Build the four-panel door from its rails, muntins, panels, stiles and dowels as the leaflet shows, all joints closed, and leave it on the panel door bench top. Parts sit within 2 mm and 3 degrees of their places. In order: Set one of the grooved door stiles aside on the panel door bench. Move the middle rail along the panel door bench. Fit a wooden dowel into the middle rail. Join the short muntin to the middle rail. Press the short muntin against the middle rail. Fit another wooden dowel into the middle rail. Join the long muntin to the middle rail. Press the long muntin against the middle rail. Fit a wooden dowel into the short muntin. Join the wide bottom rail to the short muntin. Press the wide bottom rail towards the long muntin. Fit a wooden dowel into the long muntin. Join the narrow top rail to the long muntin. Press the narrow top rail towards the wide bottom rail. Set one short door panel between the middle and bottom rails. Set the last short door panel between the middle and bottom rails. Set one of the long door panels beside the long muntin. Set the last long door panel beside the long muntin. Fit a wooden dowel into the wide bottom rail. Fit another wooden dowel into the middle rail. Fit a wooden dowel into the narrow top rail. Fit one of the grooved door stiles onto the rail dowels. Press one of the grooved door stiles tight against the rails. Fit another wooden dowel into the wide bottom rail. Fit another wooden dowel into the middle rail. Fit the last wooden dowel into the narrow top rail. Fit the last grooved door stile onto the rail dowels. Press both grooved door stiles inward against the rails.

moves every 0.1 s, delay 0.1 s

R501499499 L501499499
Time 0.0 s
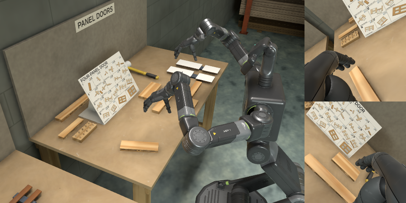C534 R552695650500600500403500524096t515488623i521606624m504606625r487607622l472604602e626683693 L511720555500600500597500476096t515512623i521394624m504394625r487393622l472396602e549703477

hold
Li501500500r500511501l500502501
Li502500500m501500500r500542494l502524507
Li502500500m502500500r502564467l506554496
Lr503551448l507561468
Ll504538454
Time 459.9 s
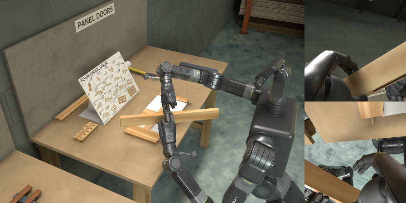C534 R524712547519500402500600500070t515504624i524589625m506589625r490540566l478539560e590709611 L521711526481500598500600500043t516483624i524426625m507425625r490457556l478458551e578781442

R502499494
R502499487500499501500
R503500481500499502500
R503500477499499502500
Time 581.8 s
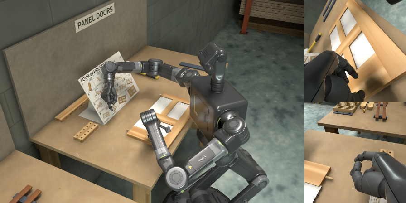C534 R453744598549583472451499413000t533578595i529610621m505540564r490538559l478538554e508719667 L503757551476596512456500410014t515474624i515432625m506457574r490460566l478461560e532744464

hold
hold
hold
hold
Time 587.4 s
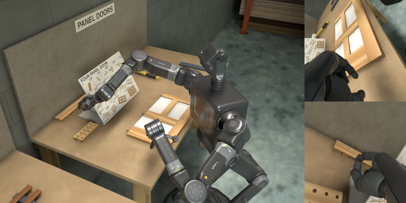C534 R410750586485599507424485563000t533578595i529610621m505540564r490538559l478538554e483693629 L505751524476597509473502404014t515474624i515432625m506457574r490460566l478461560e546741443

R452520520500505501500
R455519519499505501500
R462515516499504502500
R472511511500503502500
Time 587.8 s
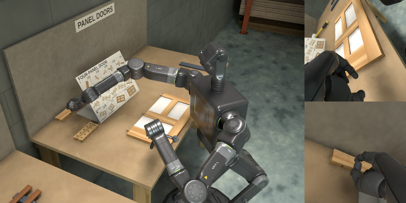C534 R390758594485599507430485569000t533578595i529610621m505540564r490538559l478538554e479702617 L505751524476597509473502404014t515474624i515432625m506457574r490460566l478461560e546741444

R486506505
R496502500
hold
hold
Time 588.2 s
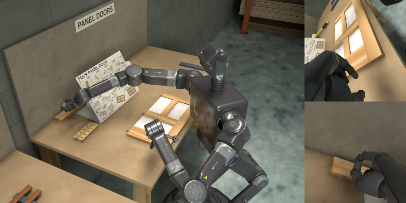C534 R384760597484598508431483571000t533578595i529610621m505540564r490538559l478538554e479704613 L505751524476597509473502404014t515474624i515432625m506457574r490460566l478461560e546741444

hold
hold
hold
R501499499
hold
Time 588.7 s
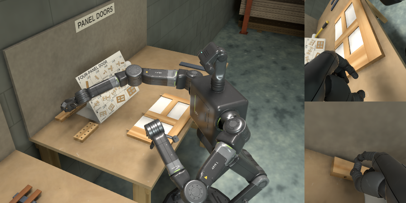C534 R384761596484598508431483571000t533578595i529610621m505540564r490538559l478538554e478705613 L505751524476597509473502404014t515474624i515432625m506457574r490460566l478461560e546741443

hold
R501498499
hold
hold
R499502502
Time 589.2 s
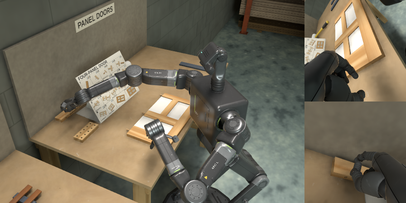C534 R384761596484598508431483570000t533578595i529610621m505540564r490538559l478538554e478705613 L505751524476597509473502404014t515474624i515432625m506457574r490460566l478461560e546741443

R496505504
R492509506500501500500
R491511506
R492511506
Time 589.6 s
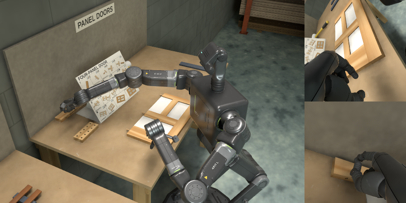C534 R381764598485599508432484571000t533578595i529610621m505540564r490538559l478538554e478709608 L505751524476597509473502404014t515474624i515432625m506457574r490460566l478461560e546741443

R494509505
R498507503
R501507501
R502505500
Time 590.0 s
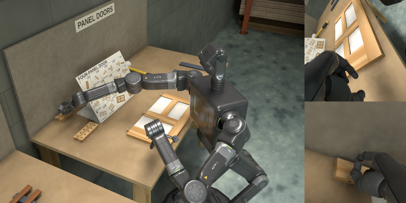C534 R379768600485599508432484571000t533578595i529610621m505540564r490538559l478538554e478712604 L505751524476597509473502404014t515474624i515432625m506457574r490460566l478461560e546741443

R502504499
R502503499
R503503499
R506502497i500499501
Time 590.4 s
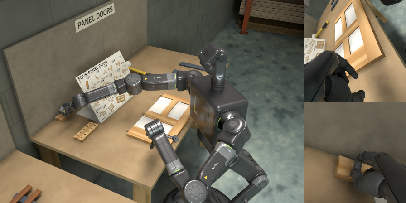C534 R379770599484598508432483571000t533578595i529610621m505540564r490538559l478538554e478713604 L505751524476597509473502404014t515474624i515432625m506457574r490460566l478461560e546741443

R511501495
R514500494
R514500494e500491513
R514500494i499495502
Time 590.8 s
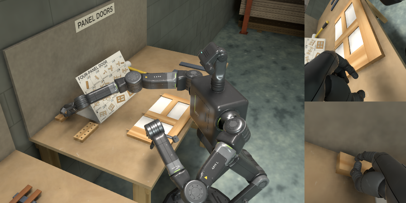C534 R382770598484598508432483571000t533578595i530613620m505540564r490538559l478538554e478711609 L505751524476597509473502404014t515474624i515432625m506457574r490460566l478461560e546741443

R514500494
R509496497i499494502
R504491499i498493503
R502484500
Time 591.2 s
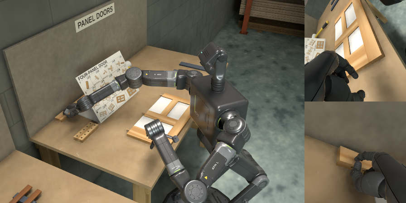C534 R386770596483598508432483571000t533578595i529611621m505540564r490538559l478538554e478708613 L505751524476597509473502404014t515474624i515432625m506457574r490460566l478461560e546741443

R503478499i499498501
R505474498i501502499
R506474497i501503498
R506477498
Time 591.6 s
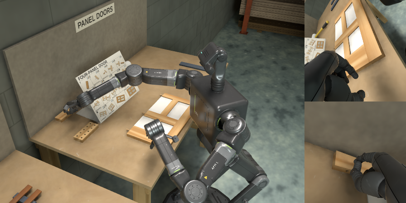C534 R387763595484598508432483571000t533578595i528607623m505540564r490538559l478538554e479704615 L505751524476597509473502404014t515474624i515432625m506457574r490460566l478461560e546741443

R505482498i500502499
R504489498i500501500
hold
hold
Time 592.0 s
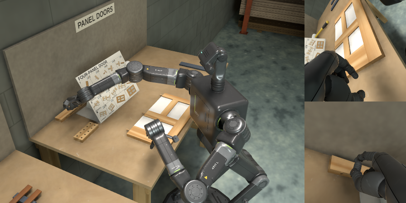C534 R389756595484598508432483571000t533578595i529610621m505540564r490538559l478538554e479701617 L505751524476597509473502404014t515474624i515432625m506457574r490460566l478461560e546741443

hold
hold
hold
R502498500
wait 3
R496502503
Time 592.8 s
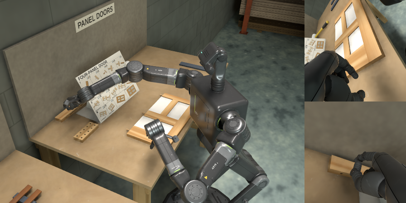C534 R389756595484598508432483571000t533578595i529610621m505540564r490538559l478538554e479701618 L505751524476597509473502404014t515474624i515432625m506457574r490460566l478461560e546741443

R491507505
R486513507
R483515508
R483515509
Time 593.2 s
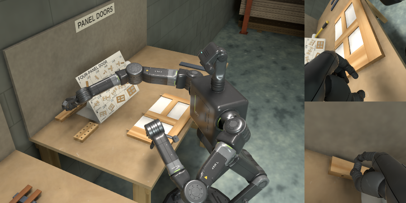C534 R384760597485599508432484571000t533578595i529610621m505540564r490538559l478538554e478705612 L505751524476597509473502404014t515474624i515432625m506457574r490460566l478461560e546741443

R485515508
R489514506
R494512504
R498509502
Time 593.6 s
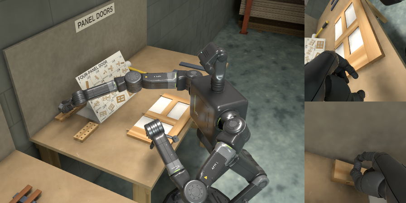C534 R378766600485599508432484571000t533578595i529610621m505540564r490538559l478538554e478712602 L505751524476597509473502404014t515474624i515432625m506457574r490460566l478461560e546741443

R500507501
R501506500
R502505500
R503504500
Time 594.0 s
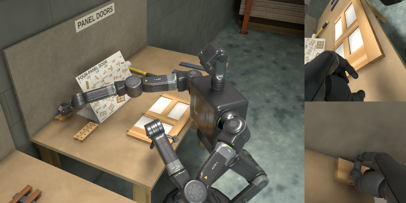C534 R377770600484598508432484571000t533578595i528609622m505540564r490538559l478538554e479715599 L505751524476597509473502404014t515474624i515432625m506457574r490460566l478461560e546741443

R503504499499500500500
R503504500
R503503500
R505500498
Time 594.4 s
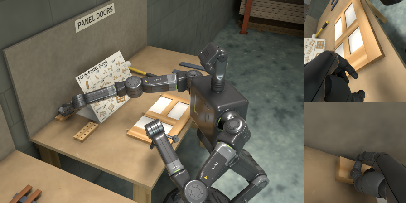C534 R378772600484599507432484571000t533578595i529611621m505540564r490538559l478538554e479716600 L505751524476597509473502404014t515474624i515432625m506457574r490460566l478461560e546741443

R508498497
R510498496
R510499496e499491511
R510499496e499492509
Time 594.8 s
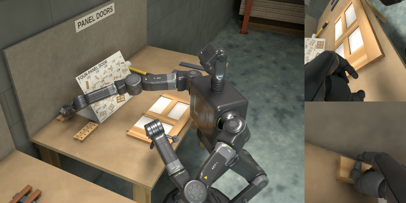C534 R380772599484599507432484571000t533578595i529611621m505540564r490538559l478538554e478714606 L505751524476597509473502404014t515474624i515432625m506457574r490460566l478461560e546741443

R510499495i500498501
R510498496
R509498496
R509499496
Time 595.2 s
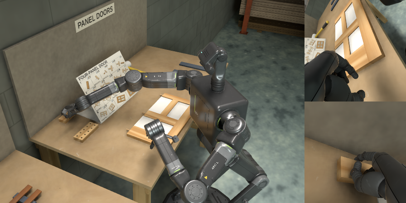C534 R384772597484599507432484571000t533578595i529611621m505540564r490538559l478538554e478710611 L505751524476597509473502404014t515474624i515432625m506457574r490460566l478461560e546741443

R509499496
R507499497
R503498499i499497501
R501494500
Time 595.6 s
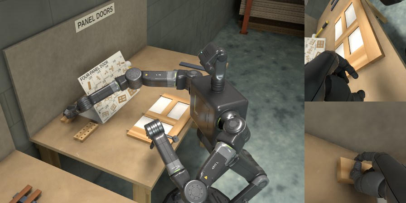C534 R386772596484599507432484571000t533578595i529611621m505540564r490538559l478538554e479709613 L505751524476597509473502404014t515474624i515432625m506457574r490460566l478461560e546741443

R500489500
R500482500
R501477500i499500500
R504473499i500502499
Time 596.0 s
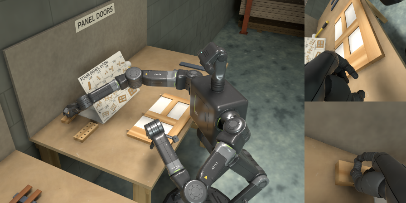C534 R386769596484599507432484571000t533578595i529608622m505540564r490538559l478538554e479708613 L505751524476597509473502404014t515474624i515432625m506457574r490460566l478461560e546741443

R505472498
R505475498
R504480498
R503489498
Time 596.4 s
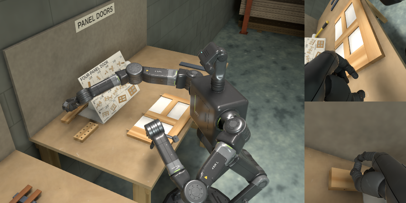C534 R387759596484599507432484571000t533578595i528610621m505540564r490538559l478538554e479703616 L505751524476597509473502404014t515474624i515432625m506457574r490460566l478461560e546741443

R502495499
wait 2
Rt500498502
Rt499484516i499499501m500499512
Rt494457529i497497502m500510539r500500501l500500501
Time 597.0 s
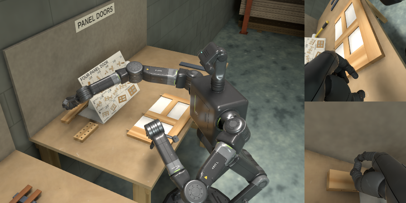C534 R387756596485599507432484571000t533578595i528610621m505540564r490538559l478538554e479701617 L505751524476597509473502404014t515474624i515432625m506457574r490460566l478461560e546741444

Rt487432528i496494504m500541557r500501503l501501503
Rt487433515i496495503m501564546r500502506
Rt488450501i498498501m501556521l501501504
Rt493472496m500531503
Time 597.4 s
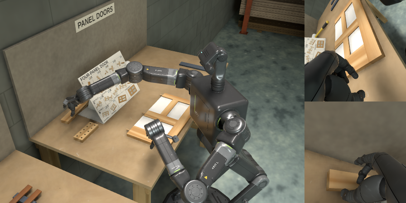C534 R387756596484599507432484571059t522516628i525606624m506574623r490538562l479538557e479701617 L505751524476597509473502404014t515474624i515432625m506457574r490460566l478461560e546741443

Rm500511499
Ri500503499r500501501
hold
hold
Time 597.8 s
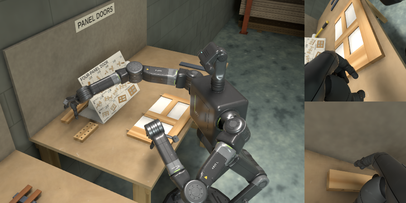C534 R387756596485599507432484571096t516489623i524602625m506606625r490540565l479539559e479701617 L505751524476597509473502404014t515474624i515432625m506457574r490460566l478461560e546741443

hold
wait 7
R499498500501497499500t499504501i500498500m500498500
R496498500502494498500t499511501i500493501m500493500
R493497499503490497500t500516501i500489500m500488500
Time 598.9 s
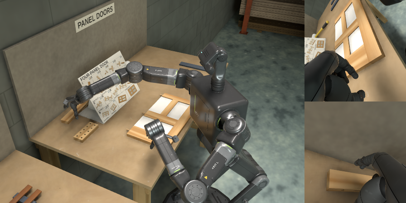C534 R387756596485599507431484570096t515489623i524604625m506606625r491540566l479539559e479701616 L505751524476597509473502404014t515474624i515432625m506457574r490460566l478461560e546741443

R491497499504487497500t500513500m500487500
R489496500504485496500t500504500i500496498m500488500
R489496500504485496500t500503500m500495500
R489496499504485496500t500502500m501500500
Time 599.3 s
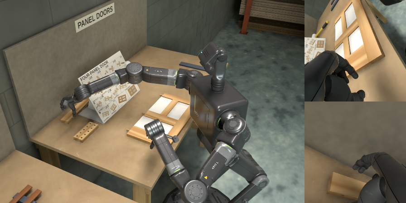C534 R383756596489599510419485557072t515504624i523592625m506591625r491540566l479539559e479702615 L505751524476597509473502404014t515474624i515432625m506457574r490460566l478461560e546741443

R490496499504486496500t500508500i500498500m501500500
R492497500504489497500t500501500i500497500m500498500
R494497500503491498500t500502500i500498500
R497498499t500497500i500497500
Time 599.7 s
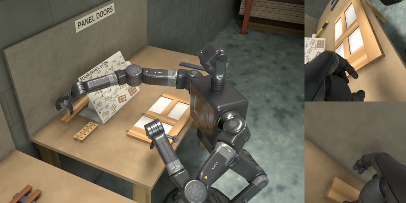C534 R378755596492599514408487538066t515508624i523590625m507589625r491540566l479539559e478704610 L505751524476597509473502404014t515474624i515432625m506457574r490460566l478461560e546741443

Rt500498500m500499500
hold
hold
R502498501
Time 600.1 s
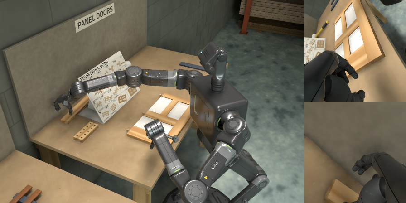C534 R377755595492599515407488535066t515506624i523588625m506588625r491540566l479539559e478704609 L505751524476597509473502404014t515474624i515432625m506457574r490460566l478461560e546741443

R502498502 B500500501
R502498505 B500501503
R503498507500501500500 B500501505
R503498510 B500501506
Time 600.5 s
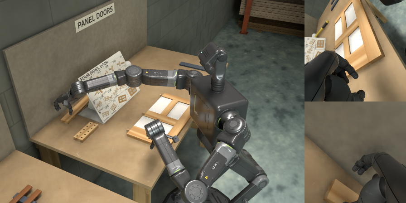C534 R377754596492599515407488535066t515506624i523587625m506588625r491540566l479539559e478704610 L506751524476597509473502404014t515474624i515432625m506457574r490460566l478461560e547741443

R503498512500502500500e501496506 B500502507
R504499515 B500502509
R505498516500502500500 B500502510
R505498518500502500500 B500503511
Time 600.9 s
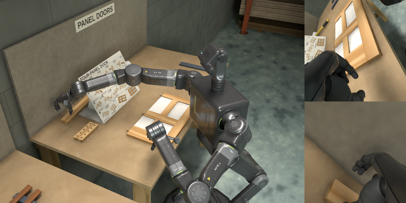C534 R377755596492599514407488535066t515506624i523587625m506588625r491540566l479539559e477702611 L507751521476597508476502403014t515474624i515432625m506457574r490460566l478461560e550741441

R504498521500503500500 B499503513
R505498523500503500500 B499503514
R506498525500503500500 B500503516
R506498528500504500500 B500504516
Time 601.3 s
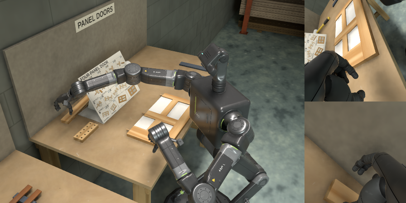C534 R378754596492599514407488535066t515506624i523587625m506588625r491540566l479539559e477702613 L509751517476597507479502402014t515474624i515432625m506457574r490460566l478461560e555741439

R505499528500504500500 B500504518
R506499531500504500500 B499505519
R507498532500504500500 B499505520
R508498534500504500500e506495522 B499505520
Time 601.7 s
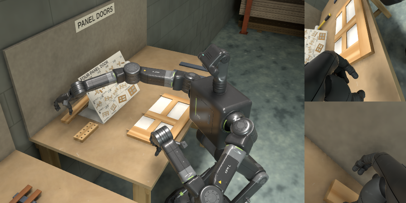C534 R377755596493599514407488535066t515506624i523587625m506588625r491540566l479539559e476701614 L512751511476597506485502401014t515474624i515432625m506457574r490460566l478461560e562741436

R508497535500504500500 B500505521
R507498537500504500500 B500505523
R507499537500505500500 B500505524
R507498539500505500500 B499505524
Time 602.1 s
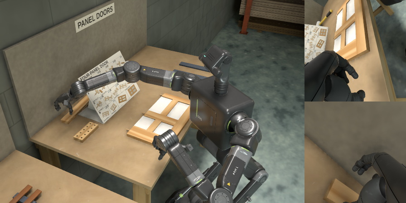C534 R377754596493599514407488535066t515506624i523587625m506588625r491540566l479539559e475700615 L515751505475597504490502400014t515474624i515432625m506457574r490460566l478461560e568741434

R508498541500505500500 B499506524
R509498541500505500500 B499506525
R509498541500505500500 B500506526
R508498541500505500500 B500506526
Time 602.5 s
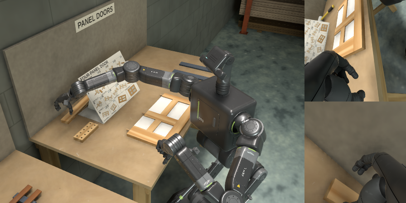C534 R378754596492599514407488535066t515506624i523587625m506588625r491540566l479539559e475700616 L520751499475597503497502400014t515474624i515432625m506457574r490460566l478461560e578741431

R507499544501505500500 B500506526
R508499542501505500500e511498523 B499506526
R509498543500505500500 B499506526
R509497543500506500500 B499506526
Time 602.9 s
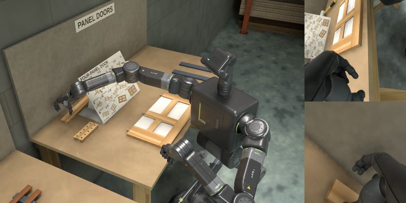C534 R377755595492599514407488534066t515506624i523587625m506588625r491540566l479539559e475700615 L526751491475597501506502400014t515474624i515432625m506457574r490460566l478461560e591741428

R508498543500506500500 B500506526
R507498541500505500500 B500506526
R507498541500505500500 B499506525
R508498541500505500500 B499505525
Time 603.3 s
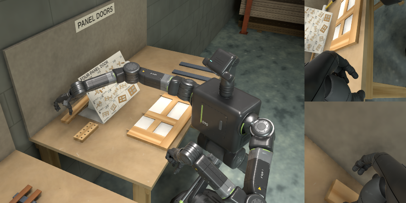C534 R377754595493599514407488535066t515506624i523587625m506588625r491540566l479539559e475702614 L531751484475597499513502401014t515474624i515432625m506457574r490460566l478461560e602741426

R509498541500505500500 B499505524
R508499540500505500500 B500506524
R507499539500505500500 B500506524
R507498537500505501500 B500505523
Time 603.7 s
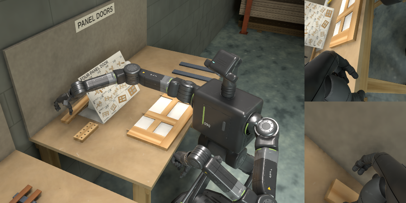C534 R377755595493599514407488535066t515506624i523587625m506588625r491540566l479539559e476703613 L537751479475597497519502402014t515474624i515432625m506457574r490460566l478461560e609741426

R507498536501504501500 B499505522
R507499535500504500500 B499505521
R507498533500504500500 B499505520
R506498532500504500500 B500504519
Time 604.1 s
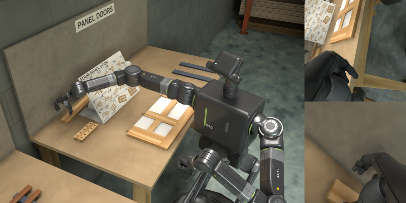C534 R377755595492599514407488535066t515506624i523587625m506588625r491540566l479539559e477705612 L542751475475597496525502403014t515474624i515432625m506457574r490460566l478461560e618741426

R506498530500504500500 B500504519
R505498527500504500500 B500504518
R505499525500503500500 B500504516
R505498524500503500500 B500503514
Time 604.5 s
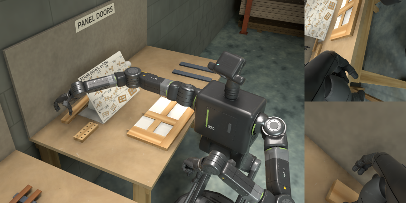C534 R377754594493599514407488535066t515506624i523587625m506588625r491540566l479539559e478706610 L547751471476597494530502405014t515474624i515432625m506457574r490460566l478461560e626741426

R504498522 B499503513
R504499520500502500500 B499503512
R504499517500502500500 B500503511
R504498515501502500500 B500502509
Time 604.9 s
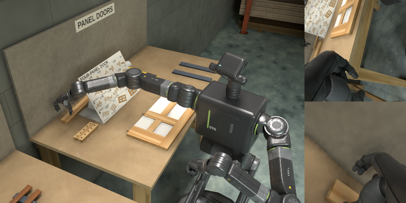C534 R377754595493599514407488534066t515506624i523587625m506588625r491540566l479539559e478707608 L551751469476597493534502406014t515474624i515432625m506457574r490460566l478461560e631741427

R502498512501502500500 B500502508
R502499510 B500501506
R502499508500501500500 B500501505
R502499505 B500501503
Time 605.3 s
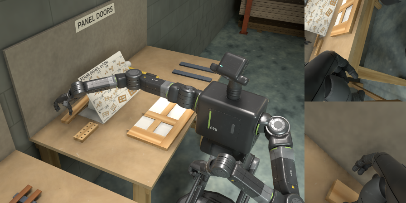C534 R377754595493599514407488534066t515506624i523587625m506588625r491540566l479539559e478707607 L553751467476597493536502407014t515474624i515432625m506457574r490460566l478461560e635741427

R502498503 B500501502
hold
hold
hold
